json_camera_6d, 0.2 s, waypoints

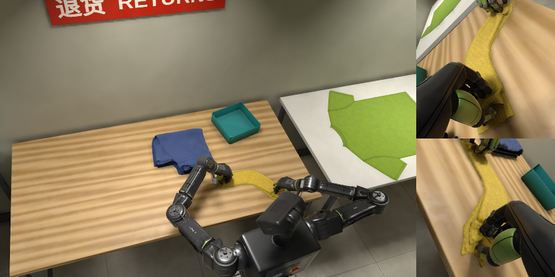R 377 291 1946, -12 61 79, -78 -55 30, 21, tips 15 28 124, 21 65 125, 4 65 125, -12 65 122, -27 67 110. L 83 228 1967, -3 62 78, -95 23 -22, 22, tips 15 -28 125, 21 -65 125, 4 -65 125, -12 -66 121, -28 -67 110. Base. Camera 1673, 8 -64 -77
{"right": {"position": [0.377, 0.291, 1.946], "rotation": [-0.614, 0.577, -0.539, -0.780, -0.547, 0.304], "gripper": 0.021, "thumb": [0.015, 0.028, 0.124], "index": [0.021, 0.065, 0.125], "middle": [0.004, 0.065, 0.125], "ring": [-0.012, 0.065, 0.122], "little": [-0.027, 0.067, 0.110]}, "left": {"position": [0.083, 0.228, 1.967], "rotation": [0.311, 0.748, -0.586, -0.950, 0.225, -0.216], "gripper": 0.022, "thumb": [0.015, -0.028, 0.125], "index": [0.021, -0.065, 0.125], "middle": [0.004, -0.065, 0.125], "ring": [-0.012, -0.066, 0.121], "little": [-0.028, -0.067, 0.110]}, "base": [0.000, 0.000, 0.000]}

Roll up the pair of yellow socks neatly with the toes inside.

{"right": {"position": [0.381, 0.292, 1.945], "rotation": [-0.615, 0.577, -0.538, -0.779, -0.550, 0.301], "gripper": 0.030, "thumb": [0.015, 0.024, 0.124], "index": [0.021, 0.069, 0.125], "middle": [0.004, 0.069, 0.125], "ring": [-0.012, 0.070, 0.122], "little": [-0.027, 0.072, 0.110]}, "left": {"position": [0.081, 0.228, 1.967], "rotation": [0.312, 0.746, -0.588, -0.950, 0.235, -0.206], "gripper": 0.028, "thumb": [0.015, -0.025, 0.125], "index": [0.021, -0.069, 0.125], "middle": [0.004, -0.069, 0.125], "ring": [-0.012, -0.070, 0.121], "little": [-0.028, -0.071, 0.110]}, "base": [0.001, 0.000, 0.000]}
